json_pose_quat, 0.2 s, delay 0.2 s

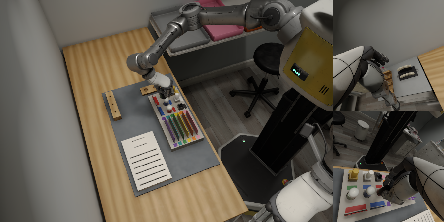R 457 -449 154, -1 2 -100, -67 74 2, 11, tips 16 35 134, 25 62 135, 7 62 135, -11 47 60. L 648 222 557, 0 0 -100, -100 0 0, 104, tips 9 10 133, 25 -112 135, 7 -113 135, -11 -113 131. Base. Camera 920 198 1156, -34 -46 -82, -81 59 0
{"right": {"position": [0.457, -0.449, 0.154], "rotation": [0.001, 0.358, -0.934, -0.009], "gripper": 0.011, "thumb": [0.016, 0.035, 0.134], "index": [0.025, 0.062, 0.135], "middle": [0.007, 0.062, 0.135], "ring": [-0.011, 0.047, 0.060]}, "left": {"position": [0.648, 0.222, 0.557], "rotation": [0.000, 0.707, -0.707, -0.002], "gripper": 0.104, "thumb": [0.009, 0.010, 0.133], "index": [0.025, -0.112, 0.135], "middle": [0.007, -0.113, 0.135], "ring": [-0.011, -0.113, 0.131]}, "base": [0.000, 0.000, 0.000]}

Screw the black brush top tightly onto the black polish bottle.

{"right": {"position": [0.402, -0.404, 0.154], "rotation": [0.009, 0.620, -0.785, -0.015], "gripper": 0.000, "thumb": [0.016, 0.051, 0.129], "index": [0.024, 0.054, 0.133], "middle": [0.006, 0.055, 0.131]}, "left": {"position": [0.648, 0.223, 0.557], "rotation": [0.001, 0.707, -0.707, -0.001]}}
